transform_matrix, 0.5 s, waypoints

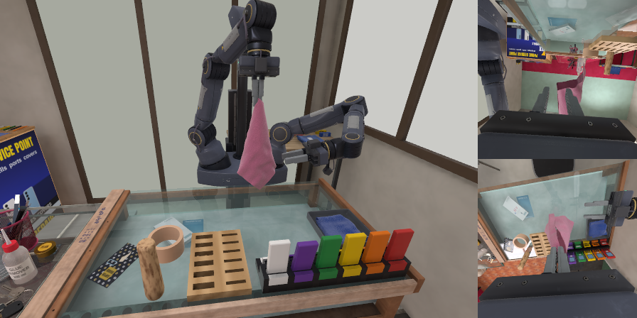R 475 -1 1302, 17 0 -98, 0 100 -1, 2. L 441 118 1108, -1 -98 -20, 100 -1 0, 32. Base. Camera 1122 -107 1405, -91 8 -40, 8 100 2
right matrix: -0.985 -0.002 0.175 0.475 -0.003 1.000 -0.005 -0.001 -0.175 -0.005 -0.985 1.302; gripper: 0.002
left matrix: -0.002 1.000 -0.007 0.441 0.198 -0.007 -0.980 0.118 -0.980 -0.003 -0.198 1.108; gripper: 0.032
base: 0.000 0.000 0.000

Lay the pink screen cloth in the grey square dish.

right matrix: -0.808 0.572 0.141 0.475 0.563 0.820 -0.102 0.000 -0.174 -0.003 -0.985 1.301; gripper: 0.004
left matrix: 0.001 1.000 -0.007 0.427 0.178 -0.007 -0.984 0.096 -0.984 -0.001 -0.178 1.101
